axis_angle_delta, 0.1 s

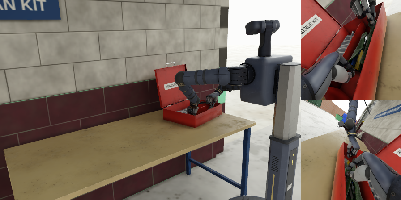R 557 -118 107, -11 38 -92, 8 92 38, 0, tips 15 41 125, 22 55 126, 7 45 63, -10 43 56, -22 42 51. L 571 66 52, 12 -8 -99, -82 56 -15, 0, tips 14 -40 124, 17 -51 126, 6 -44 68, -10 -41 61, -22 -40 55. Base. Camera -775 1375 697, 80 -54 -25, -56 -82 -4

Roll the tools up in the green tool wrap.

right position: 0.0 0.0 0.0; gripper: 0.0; thumb: 0.2 1.9 -0.7; index: -0.3 -1.9 -0.8; middle: 0.0 0.0 0.0; ring: 0.0 0.0 0.0; little: 0.0 0.0 0.0
left position: 0.0 0.0 -0.5; rotation: -0.17 -0.97 -0.16 0.1; thumb: 0.0 -0.3 -0.1; index: 0.0 0.3 -0.1; middle: 0.0 0.0 0.0; ring: 0.0 0.1 0.0; little: 0.0 0.0 0.0
base: 0.0 0.0 0.0
